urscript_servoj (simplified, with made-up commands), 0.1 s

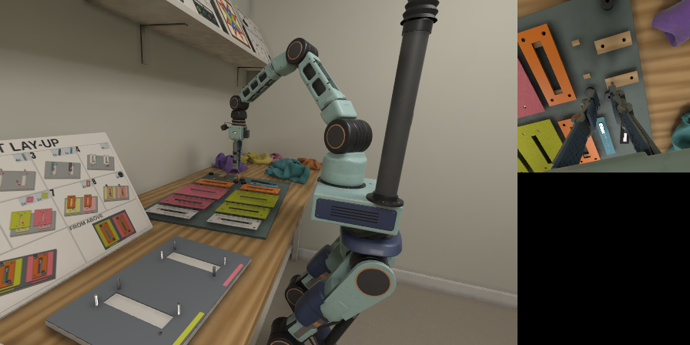R joints 42 38 17 90 -12 54 -25, 504 -270 93, 0 1 -100, 7 -100 -1, 22. Torso joints 335. Base. Camera 47 845 359, 29 -93 -24, -95 -31 6
servoj([0.7259, 0.6686, 0.2936, 1.5659, -0.2161, 0.9400, -0.4354])
rq_move(214)
set_torso([0.335])
set_base([0.000, 0.000, 0.0000])

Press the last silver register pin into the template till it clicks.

servoj([0.7401, 0.7046, 0.2843, 1.5328, -0.2248, 0.9294, -0.4626])
